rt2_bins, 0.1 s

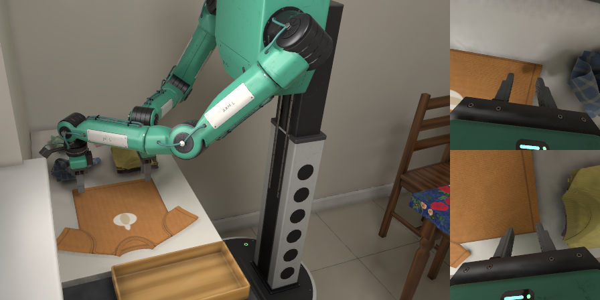R 403 -88 826, 0 0 -100, 1 -100 0, 42. L 618 -87 823, 0 0 -100, 0 -100 0, 42. Base. Camera 681 1152 1633, -36 -79 -49, -92 38 7

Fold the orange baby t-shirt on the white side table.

0 128 128 123 128 128 128 158 128 128 124 128 128 128 158 128 128 128
